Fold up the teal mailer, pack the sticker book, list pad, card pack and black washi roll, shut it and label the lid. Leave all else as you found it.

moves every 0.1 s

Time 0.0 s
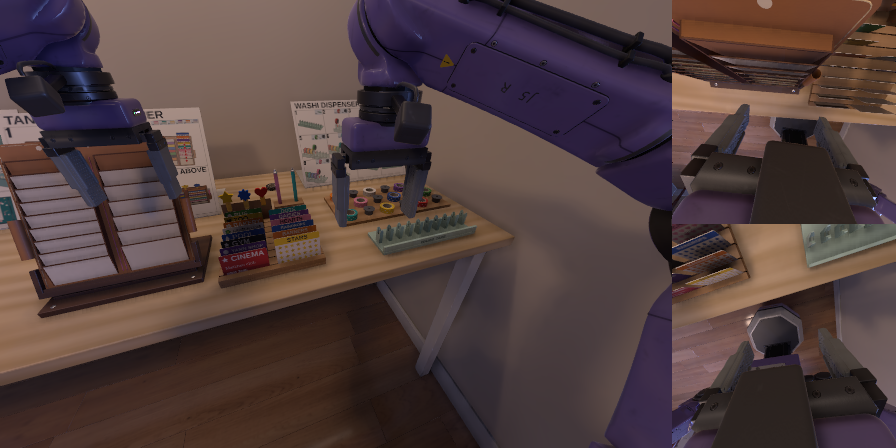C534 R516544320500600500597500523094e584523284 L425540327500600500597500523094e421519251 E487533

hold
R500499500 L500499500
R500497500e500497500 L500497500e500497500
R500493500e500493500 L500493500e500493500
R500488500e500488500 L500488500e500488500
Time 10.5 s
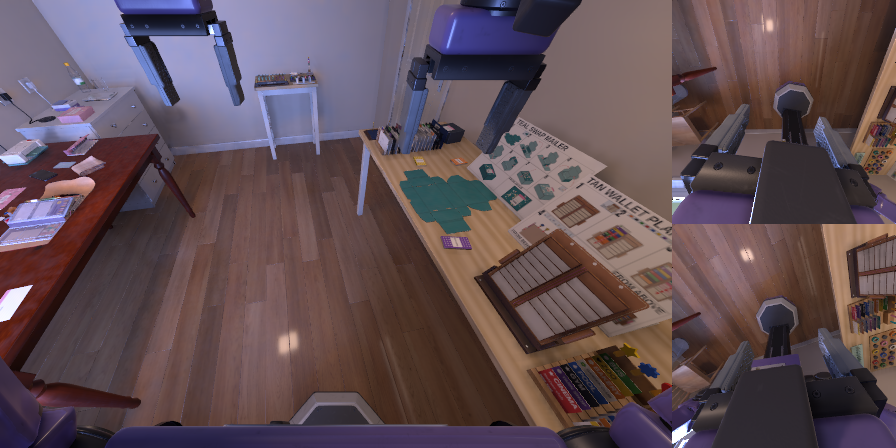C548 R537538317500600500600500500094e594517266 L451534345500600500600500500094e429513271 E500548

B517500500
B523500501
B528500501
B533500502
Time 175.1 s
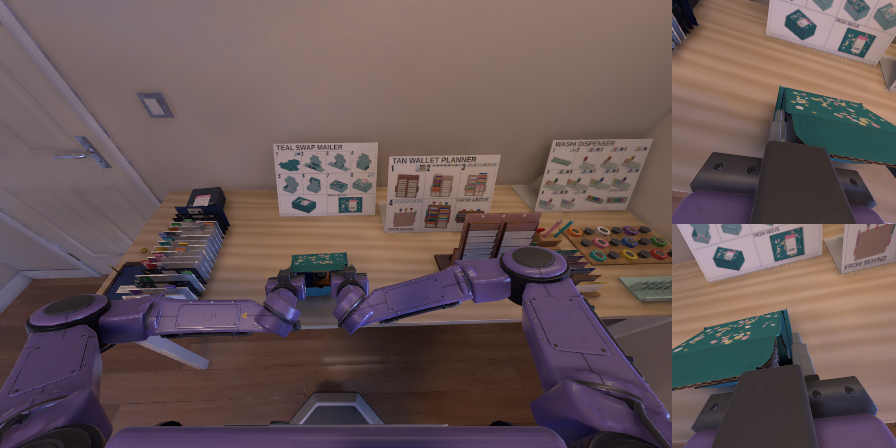C548 R509651339496557582600502503024e591592300 L469651337495557582600498508002e390601281 E500548

Re498507499
R500500498
R501494493
R504487487
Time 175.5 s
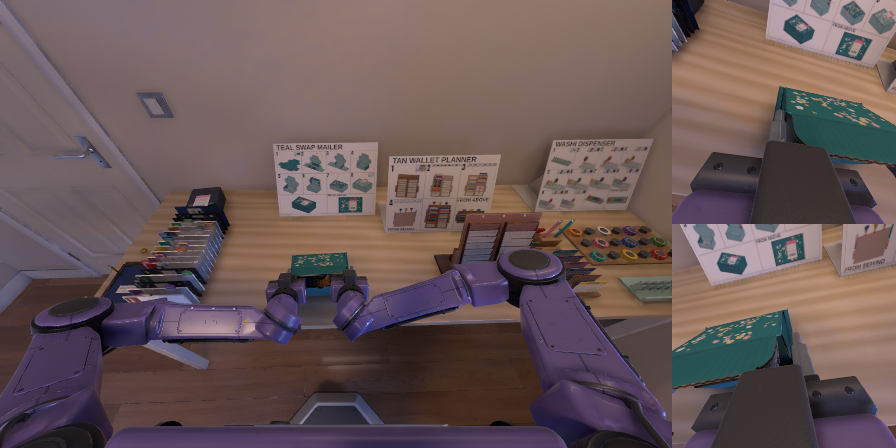C548 R509651338496555584600503503024e590593299 L469652336495554584600498508002e391602280 E500548

R516480484
R528475485498498498500
R529474490488490490500
R522475493477479480500
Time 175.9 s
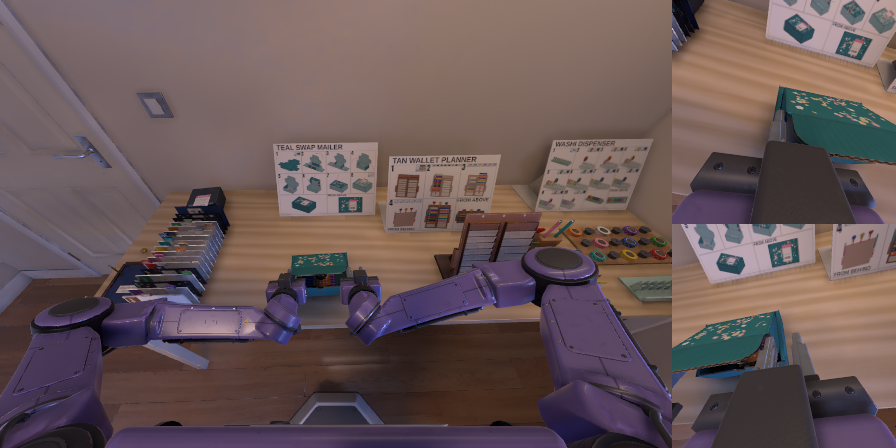C548 R516644333495559580600499507024e598589297 L469652336495555584600498508002e390602280 E500548

R512474495467471472500e522441493 Le501500500
R504472493462466469500e510445496
R494473488465461469500e498454501
R484476482469455471500e485466507
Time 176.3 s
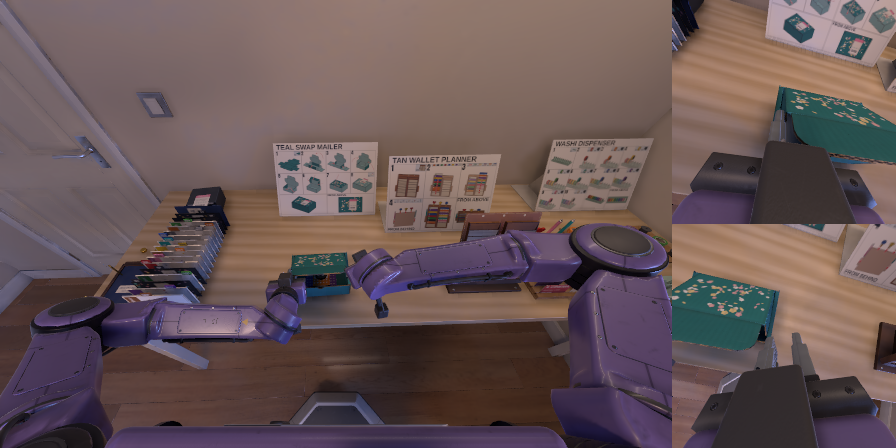C548 R518636331495585552587477545024e602572295 L469651336495555583600498508002e390602280 E500548

R473482475476449473500e477478512
R465488471482445476540e470487515
R461493468486443478540e464494517
R461496469488445480540e460497517
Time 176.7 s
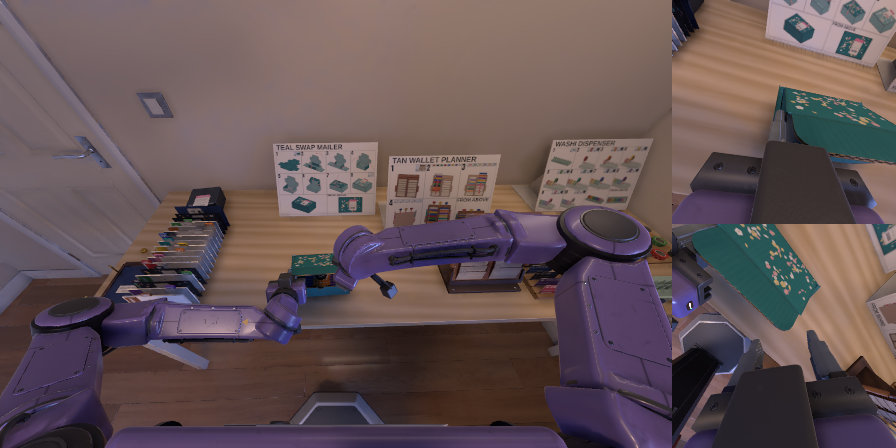C548 R508633323496595532542473587075e595567299 L469652336495555583600498508002e391602280 E500548

R465499473490450483531e463501515
R471504478491458486500e467504512
R480509485494471491500e478507508
R489514492e487509505
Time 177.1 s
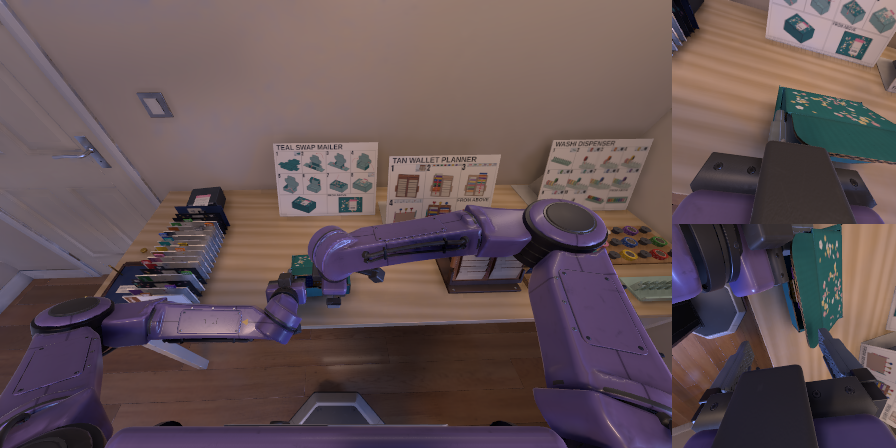C548 R500634317498598522498478598094e584567303 L469651336495555583600498508002e391602280 E500548

R496515498e492512503
R499514500
R500509501
L500500500
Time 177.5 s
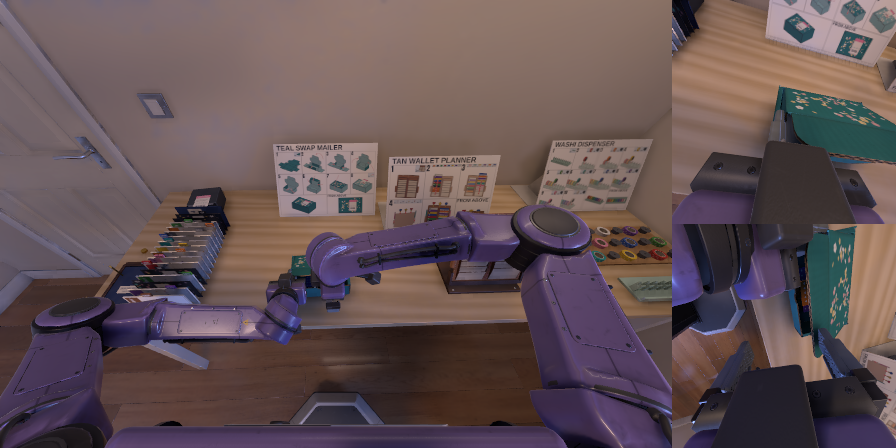C548 R499639316499598521495479598094e583571304 L469652336495555583600498508002e391603280 E500548

hold
hold
hold
L500500500501500499522
hold
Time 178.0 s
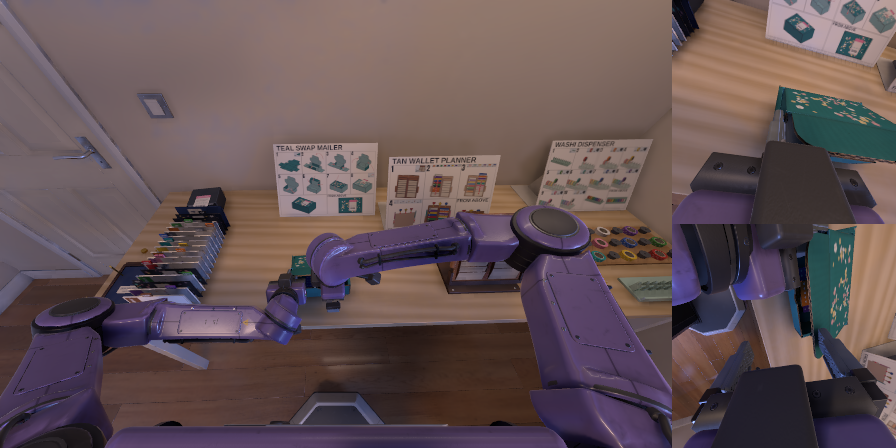C548 R499639317498598521495479598094e583571304 L469652336495555584600498508019e391603280 E500548

hold
hold
L500497496
L500491490
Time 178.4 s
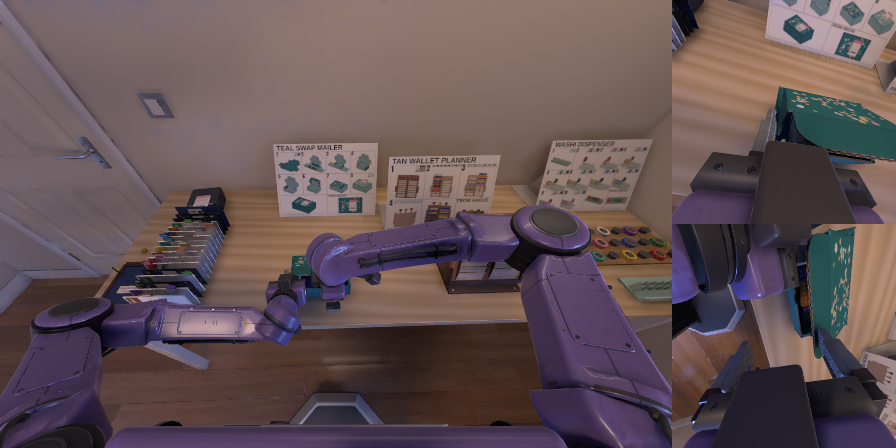C548 R499639317498598521495479598094e583571304 L469652336495554584600497508024e390603280 E500548

L492485485
L479480484
L470482494493502498500
L470488511481505493500
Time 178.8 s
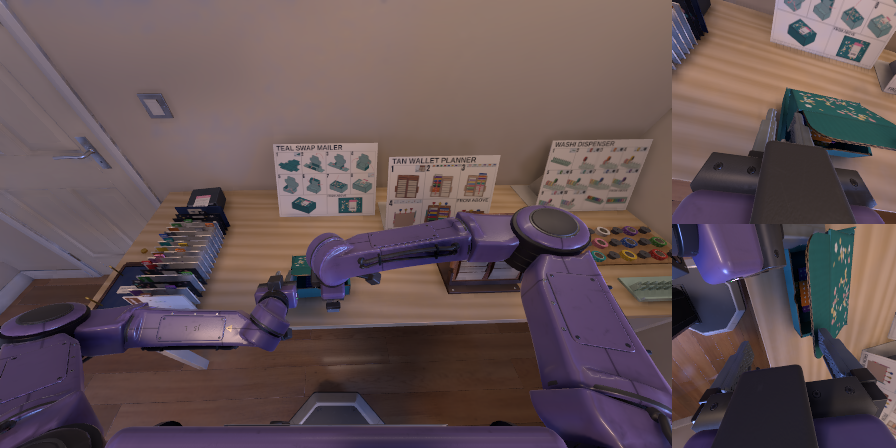C548 R499639317498598521495479598094e583571304 L463647332496557582600497507024e385599276 E500548

L476494528469508487500e472456479
L482497539461510483500e483462488
R500501501 L490496544458510480540
L497493546458510479540
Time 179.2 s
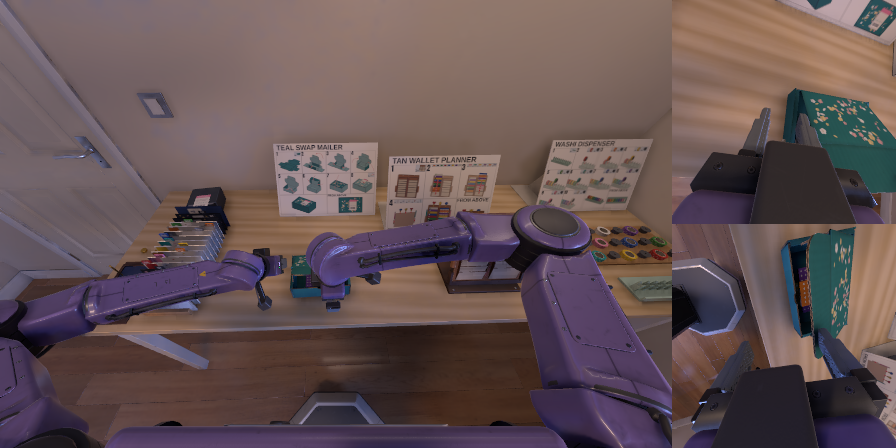C548 R499638317498598521495479598094e583571304 L457647343513583554599484502054e379587272 E500548

L514493546462509480540
L537496546468508482530
L557501545474507486500e556508559
L569505544478506488500
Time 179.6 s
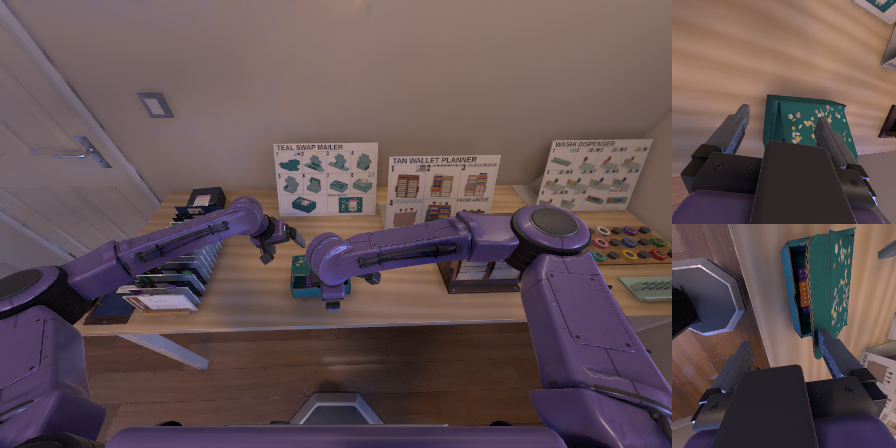C548 R499639317499598521495479598094e583571304 L467646358531592522594467502094e388584284 E500548

R501503497 L570512539481505491500
R501507493 L564522532483505492500
R501514489 L550531522488503494500e562521529
R501520485 L531539510493502496500e542524515
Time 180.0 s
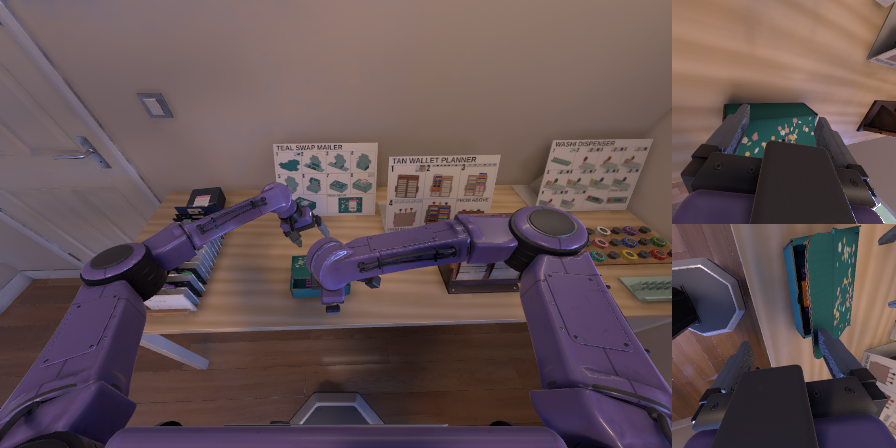C548 R499641315498598521495479598094e582572304 L485652368540592504592460504094e410589299 E500548

R501527484 L515542501e522522504
R500531483 L505540495e511521500
R500534485 L501534494
R500536486 L500527495
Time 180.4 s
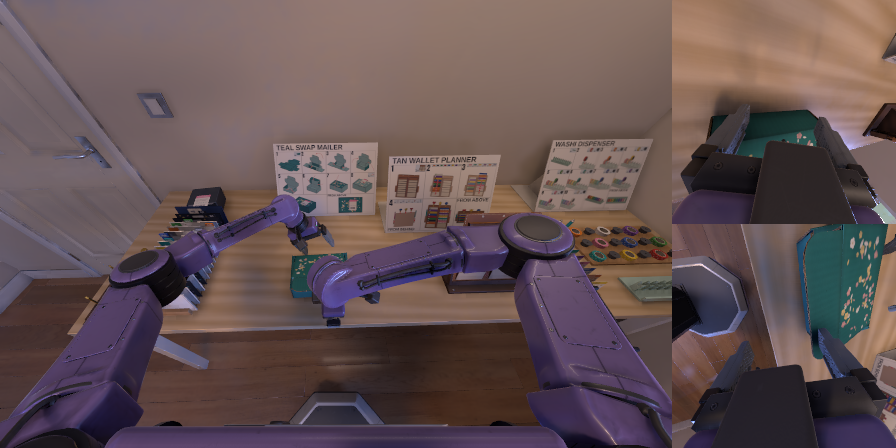C548 R499650310499598521495479598094e582576305 L487663367541591502591459504094e416595300 E500548

R501535489 L500521496
R501533491e496521499 L500517497
R501528494e497519499 L500514496
R500523496e497516499 L501511493
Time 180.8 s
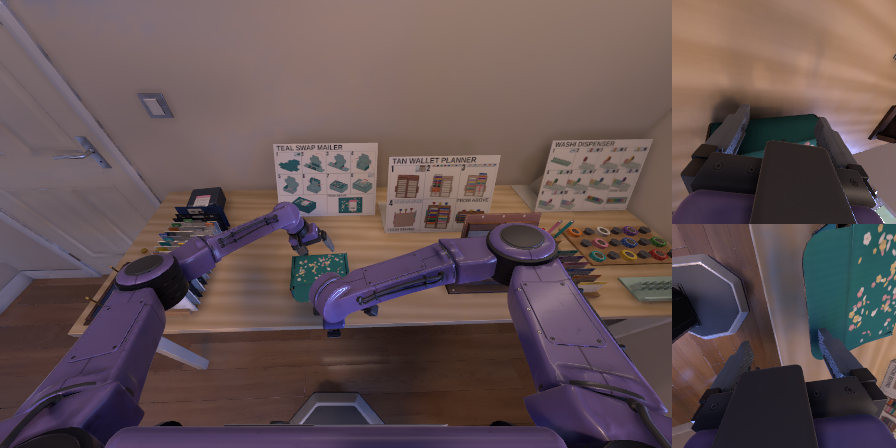C548 R499660308498598521495479598094e581582305 L487669366541591503591459504094e416597300 E500548

R500521498e497514499 L501509491
R500520500e497512499
R500522502e497515498
R500523505
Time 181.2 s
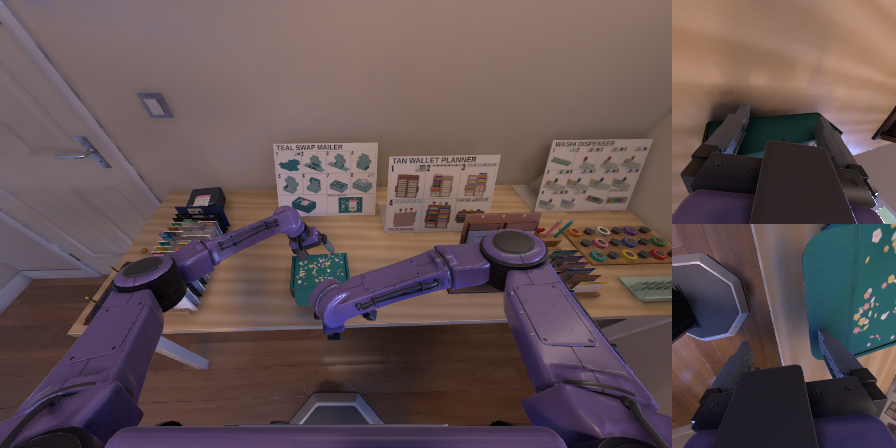C548 R499666308498598521495479598094e580586304 L488670364541591503591459505094e415598299 E500548

R500522509
R500519513
R500515515
R500509516
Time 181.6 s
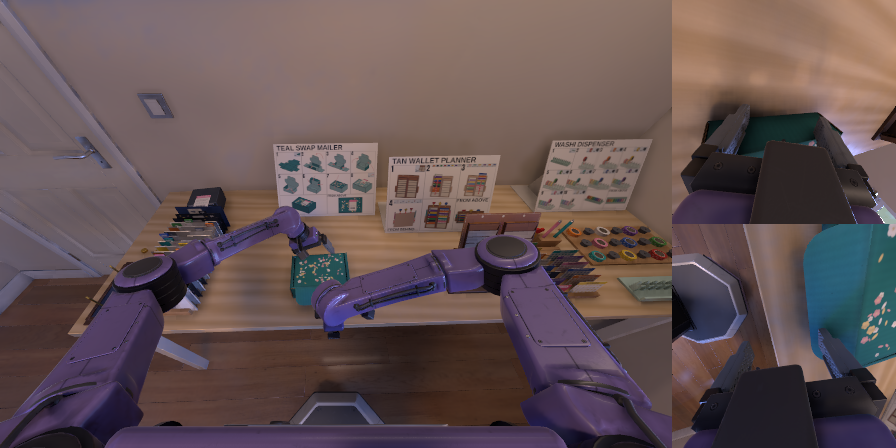C548 R499671311498598521495478598093e579589304 L488671364541591503591459505094e415598299 E500548

R500505514
hold
R501499504 L501501499499501500500
R501493494e502498500 L501501498
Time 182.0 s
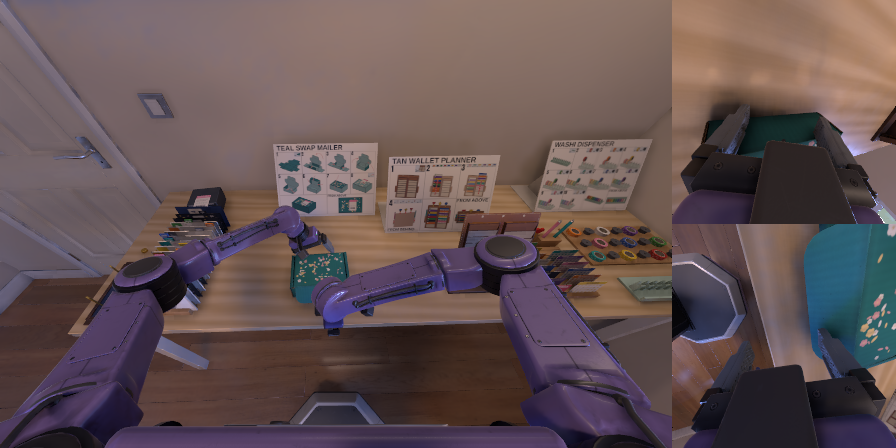C548 R499671312498598521494479598093e579589304 L487670365541591503591459505094e415598299 E500548

R502485490e502492501
R501476491e504489501
R500473501501500500500
R499476513503500500500
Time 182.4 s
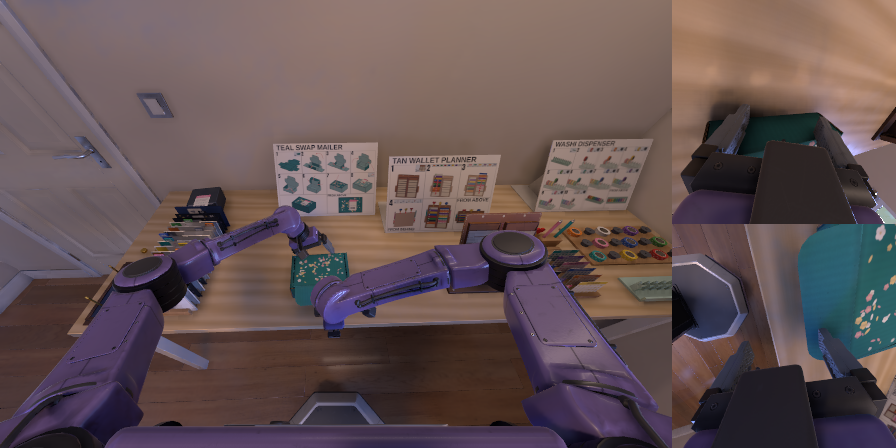C548 R499665310498598521495479598094e580586304 L488670364541591502591459505094e415598299 E500548

R499483527505500500500
R498491538507500500500e498495501
R498497544509501500500e499502500
R498502545511500500500
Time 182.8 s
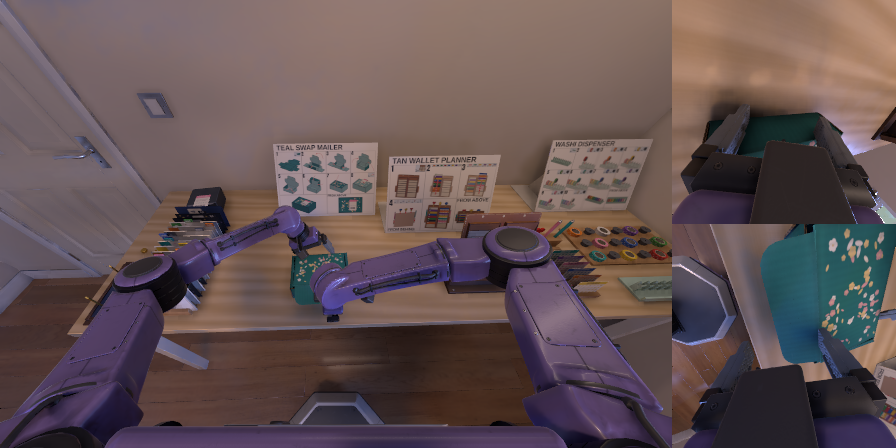C548 R499662321498596528495472596094e580584305 L488670364541591502591459505094e415598299 E500548

R499503537511500500500
R499503524
hold
hold
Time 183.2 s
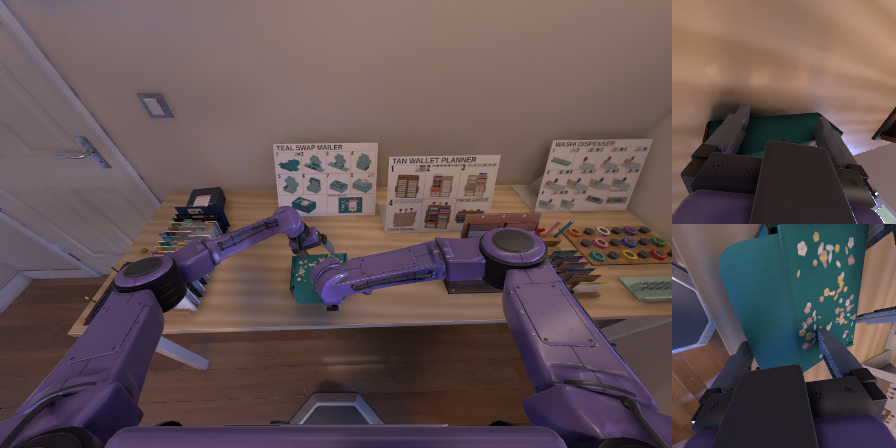C548 R499663328498593536495464593094e579585304 L488671364541591502591459505094e415598299 E500548

hold
hold
hold
R500497503504500501500
R500495506507500501500
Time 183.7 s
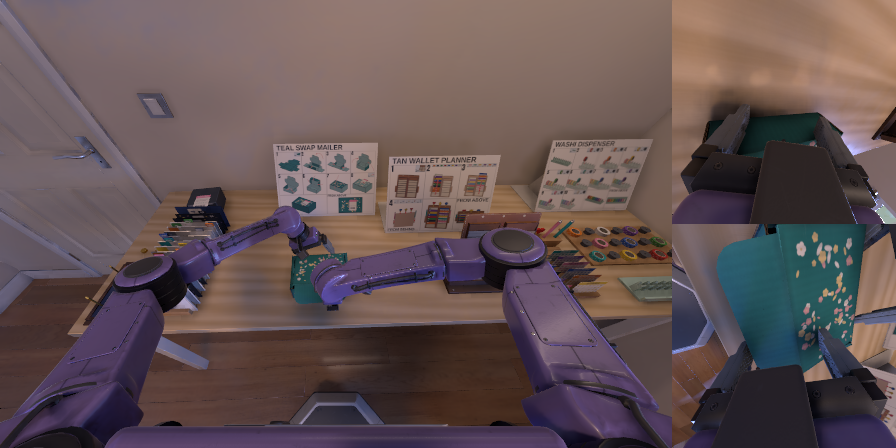C548 R499663329498593537495463593094e579585304 L488671364541591502591459505094e415598299 E500548

R500496508510500501500
R499498508510500501500
R499496509508500500500
R499493510506500500500
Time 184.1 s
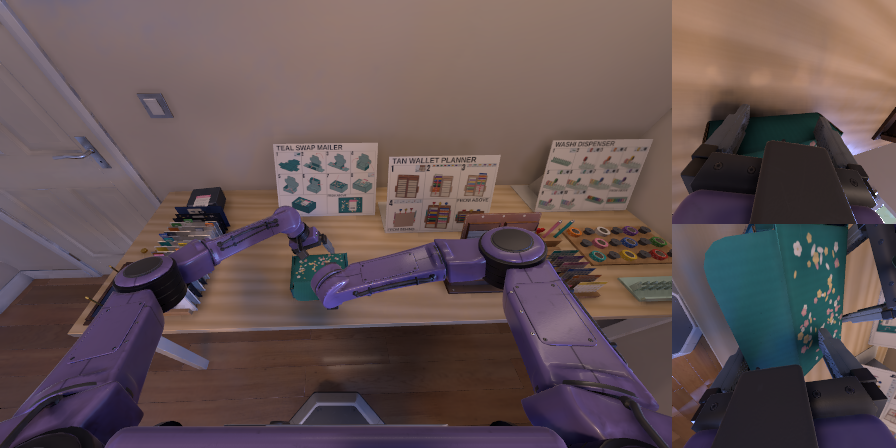C548 R498662331497589546495454589094e579585305 L488671364541591502591459505094e415598299 E500548

R499489513503500500500
R499487515500500500500e502497500
R499486517497500500500
R499486518495500500500
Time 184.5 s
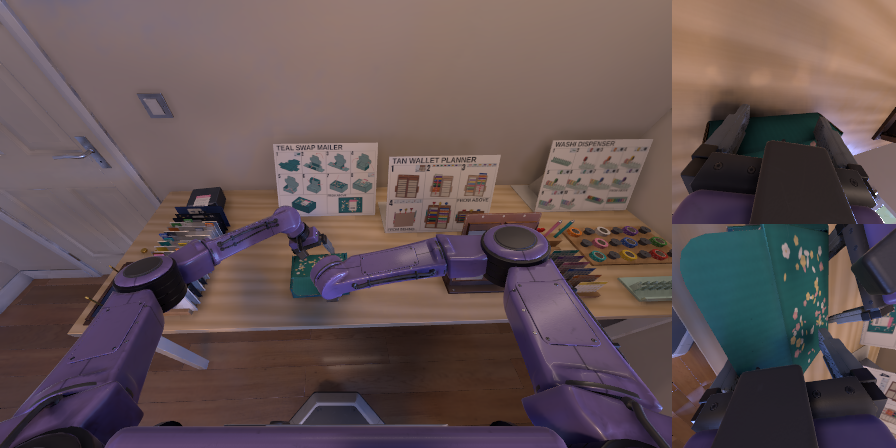C548 R498658336498589546495454589094e579583305 L488671364541591502591459505094e415598299 E500548

R499487517494500500500
R499487515494500500500
R500485504497500500500
R501481492500500500500
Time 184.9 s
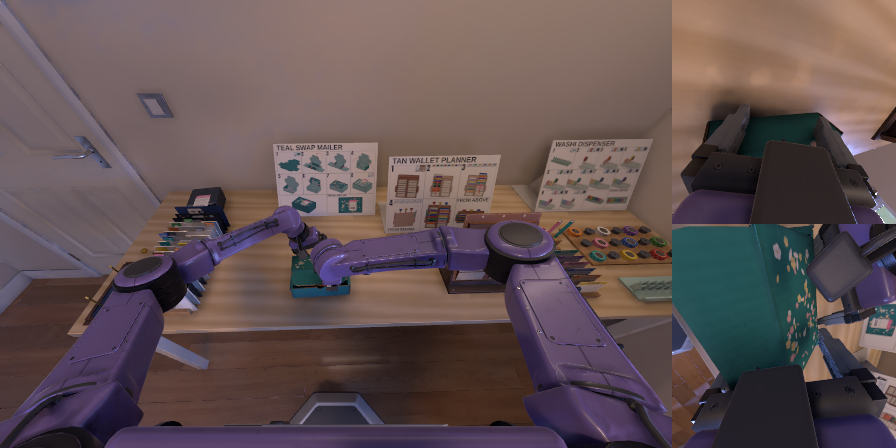C548 R498654339498591542495458591094e579581305 L488671364541591502591459505094e415598299 E500548

R501476483503501500500e504485500
R501470478505500500500e506482500
R501465475506500500500e505480499
R501462476506500500500e505477498
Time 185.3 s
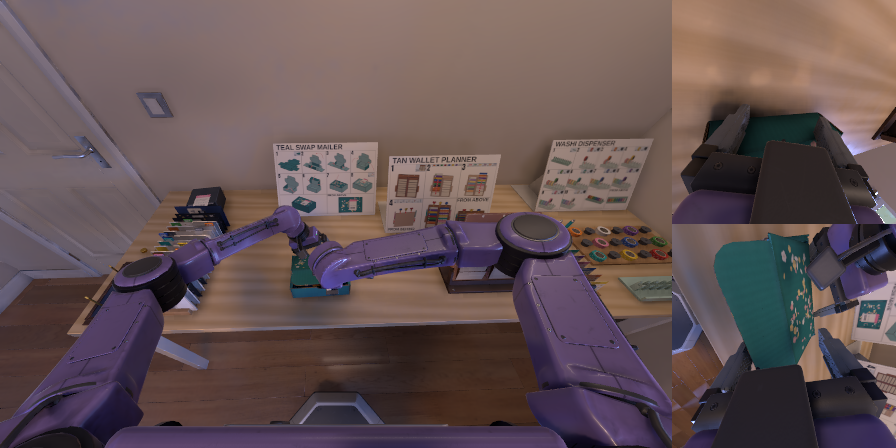C548 R498645333497589546495454589094e581576305 L488670364541591502591459505094e415598299 E500548

R501461485e504477498 Le501500500
R501464497e504479498
R500474513e502488499
R499490524e501498500
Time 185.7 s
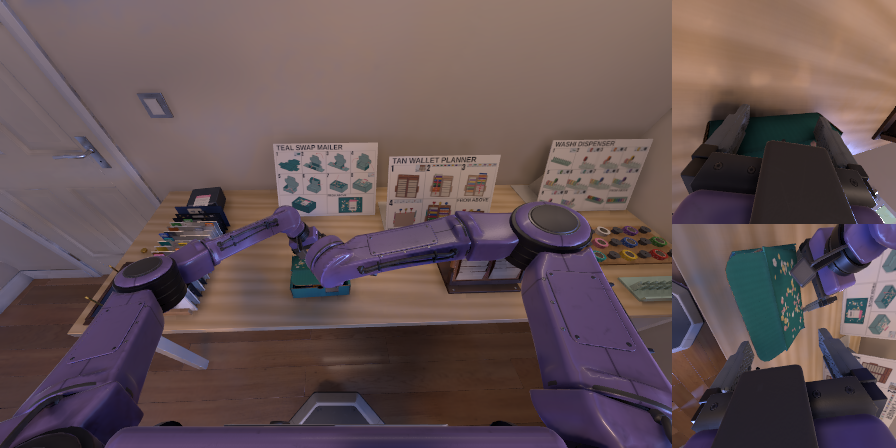C548 R498634332497587548495451587094e582569304 L488670364541591502591459505094e415598299 E500548

R499509526e499509501
R499523522e495517502
R499530511e496519502
R500531503501500500486
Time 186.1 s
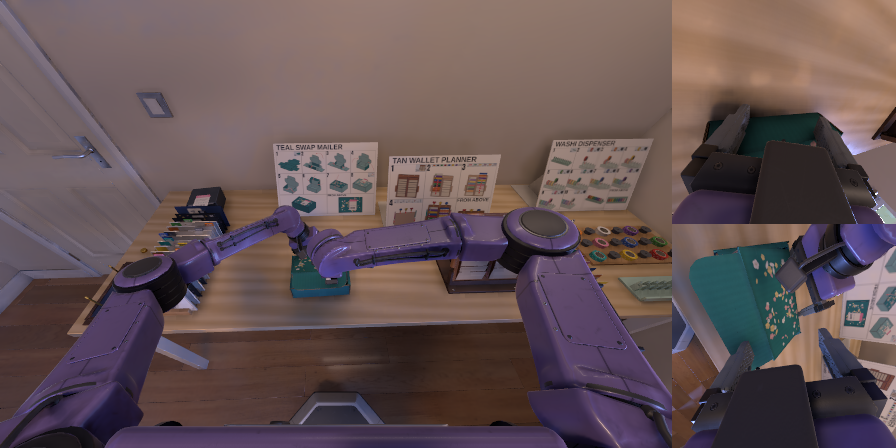C548 R498640338498588548495452588094e581573305 L488670364541591502591459505094e415598299 E500548

R500529498
R500527497501500500481
R500524499
R500521500500500500486
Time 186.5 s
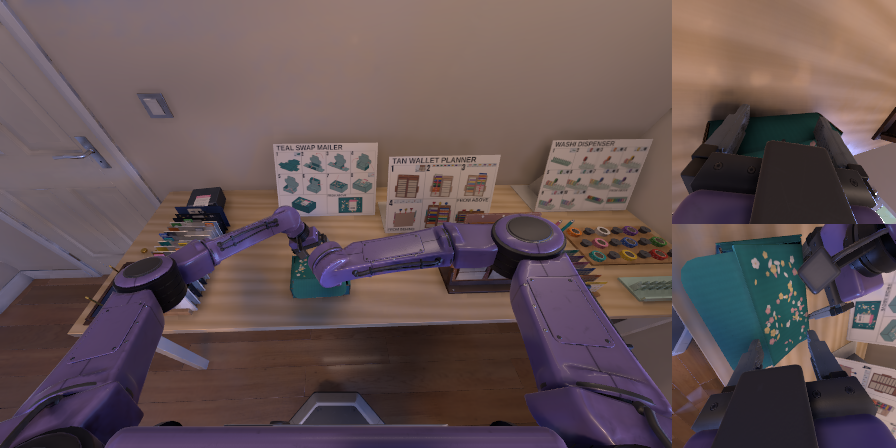C548 R498648338498587548495451587051e580577305 L488670364541591502591459505094e415598299 E500548

R500518502e498512500
R500515503500500500492e498511500
R500514501e501512499
R501513498e501510499
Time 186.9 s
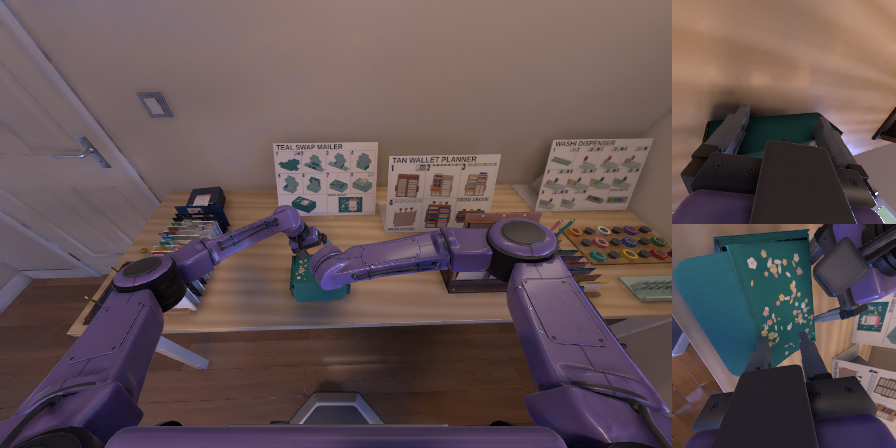C548 R498653338498588548495452588042e579580305 L488670364541591502591459505094e415598299 E500548

R501514495500500500500e500509499
R501514493498500500500e498505500
R501514490492500500500e498504500
R500513487486500499516e499504500
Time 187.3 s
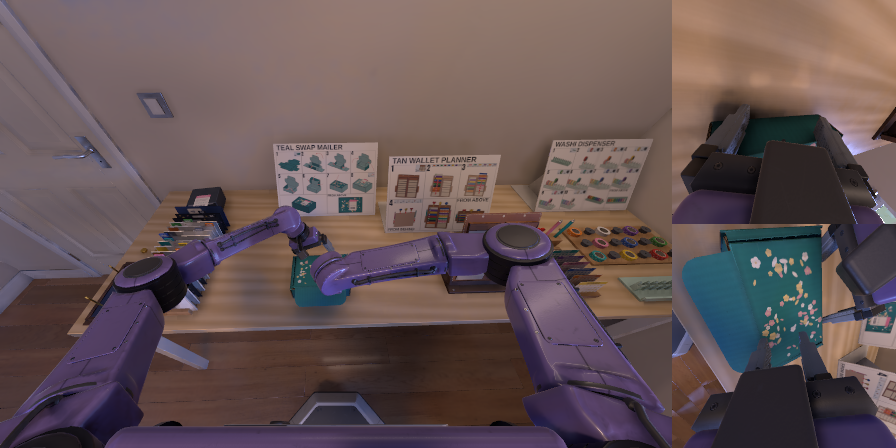C548 R498657336498589545495455589042e579582305 L488670364541591502591459505094e415598299 E500548

R500511488483500499500
R500509491484500499500
R500505495489500500500
R500503497
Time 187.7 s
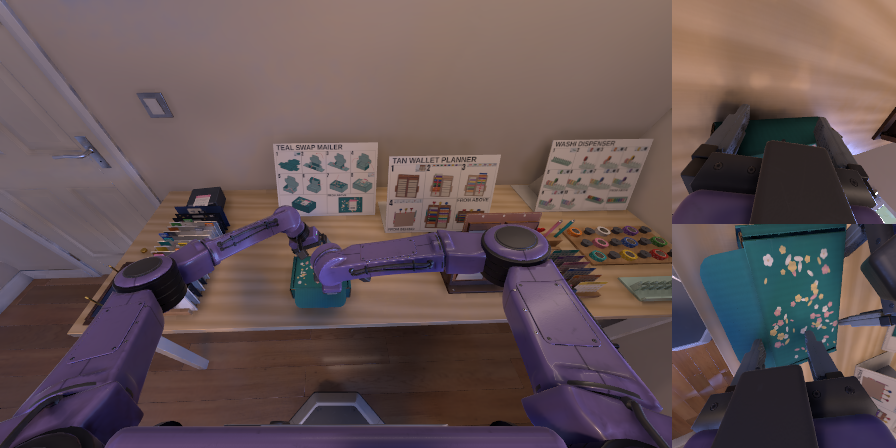C548 R498659333498595531495469595058e579583305 L488670364541591502591459505094e415598299 E500548

R500501499497500500500
R500501499
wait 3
R500500500
hold
hold
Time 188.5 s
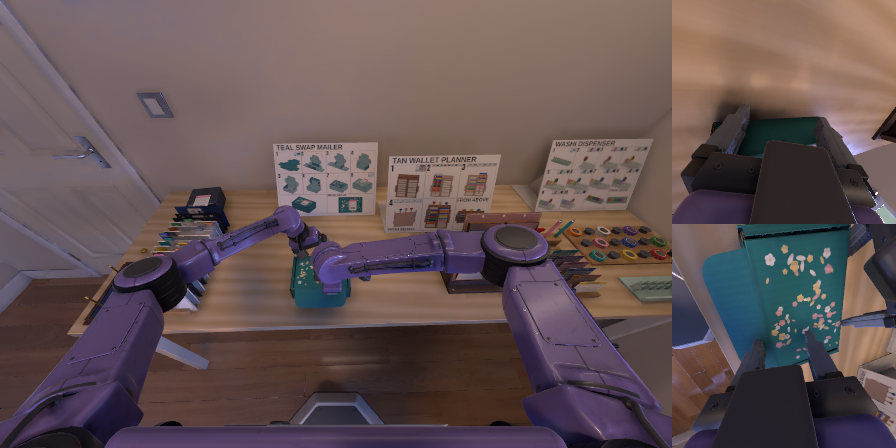C548 R498660333499596529495471596058e579583305 L488670364541591502591459505094e415598299 E500548

R501500497493502500500 L503500498500502500500
R502500493486503500500 L505500497500503500500
R502500490480503499500 L506500496
R502501487477502499500e497504500 L504500496
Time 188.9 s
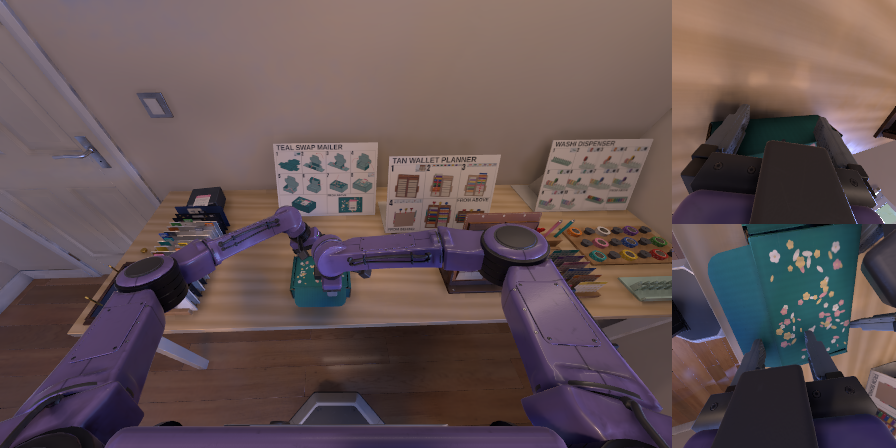C548 R499660331500599516497484599058e578583305 L489670363541591501591459503094e416598299 E500548

R501501486481501499500e497505500 L502500496
R501500484487500500518
R500500483495500500500
R500502483502500500534
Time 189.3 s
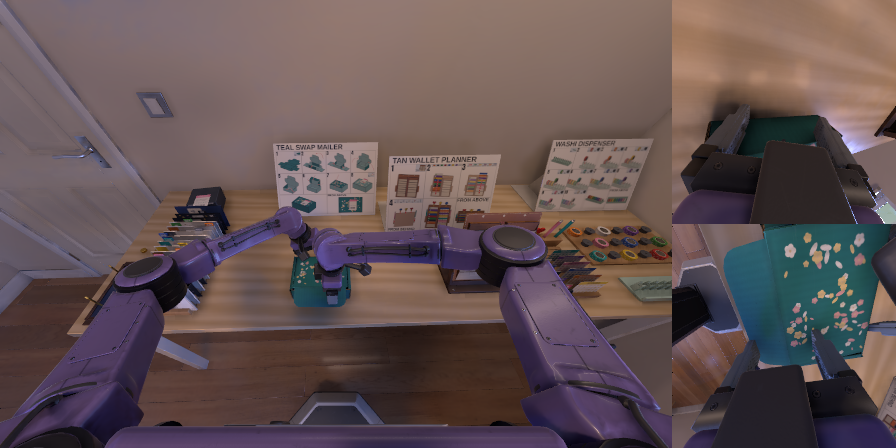C548 R499660326500600503498497600090e578584305 L489670362541591501591459502094e415598299 E500548

R501505489509500500500
R500506495515500500500e505499499
R500507500518500501500e504501499
R500506503517500501500e503502499
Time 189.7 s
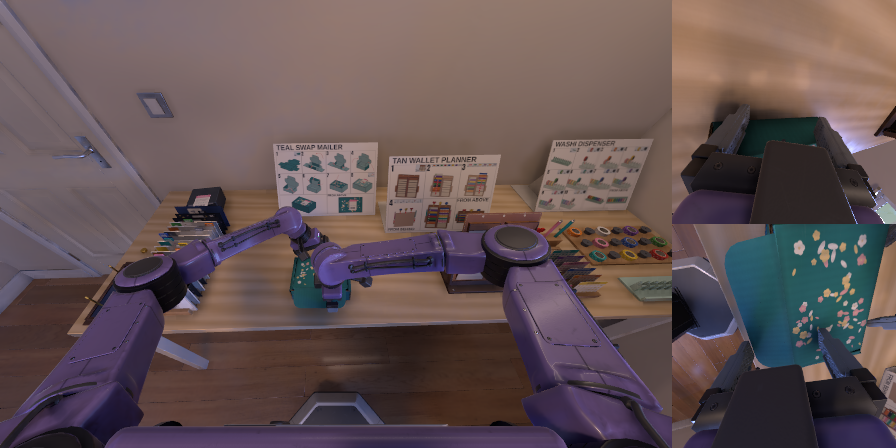C548 R499662325500598518498482598094e579583305 L489670362541591501591459502094e415598299 E500548

R499504505513500501500
R500502507509500500500
R500501506
R500500504
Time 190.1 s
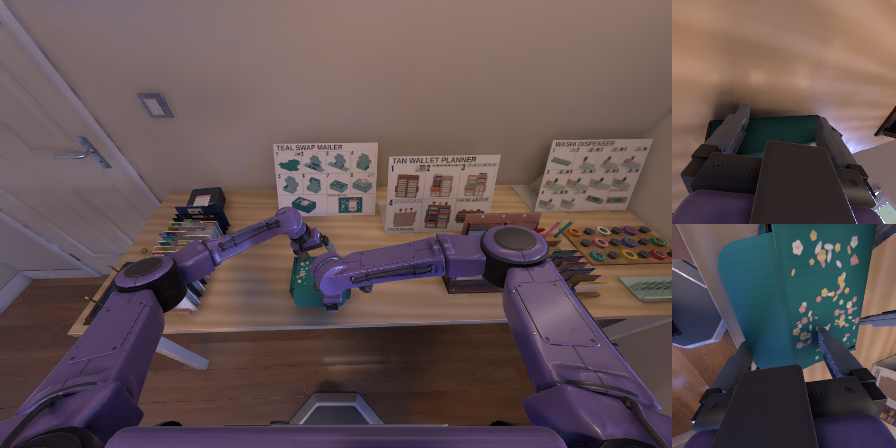C548 R499663326499596527498473596094e579584305 L489671362541591501591459502094e415598299 E500548

hold
hold
hold
R500500503501500500500
R499500505503500500500
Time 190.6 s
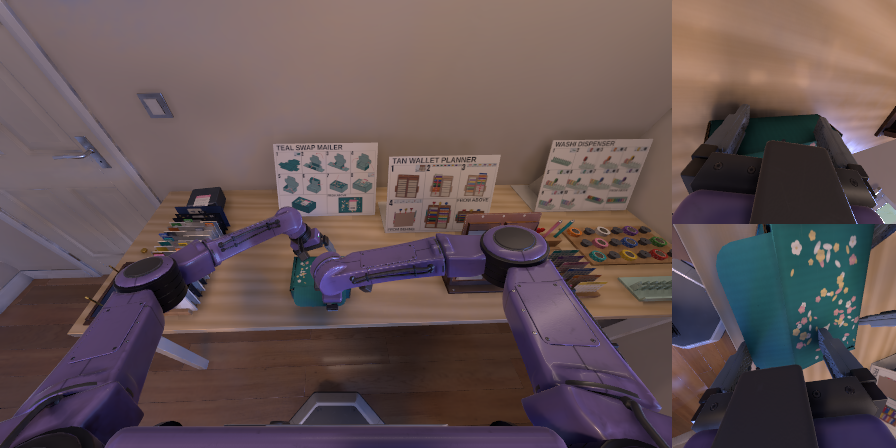C548 R499663327500596528498472596094e579584305 L489671362541591501591459502094e415598299 E500548

R499501507506500500500
R499502507510500501500
R500502507512500501500
R500501507512500501500
